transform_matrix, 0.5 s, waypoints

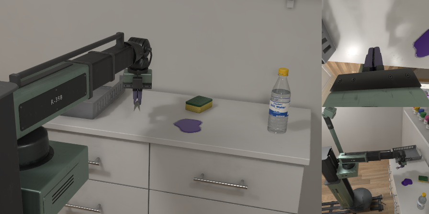R 690 -71 74, 3 1 -100, 29 -96 0, 2. Base. Camera -842 -580 646, 90 25 -35, 28 -96 2
matrix: 0.957 0.290 0.028 0.690 0.289 -0.957 0.013 -0.071 0.031 -0.004 -1.000 0.074; gripper: 0.002
base: 0.000 0.000 0.000

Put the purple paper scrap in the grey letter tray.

matrix: 0.957 0.289 0.023 0.690 0.289 -0.957 0.006 -0.071 0.024 0.001 -1.000 0.100; gripper: 0.000
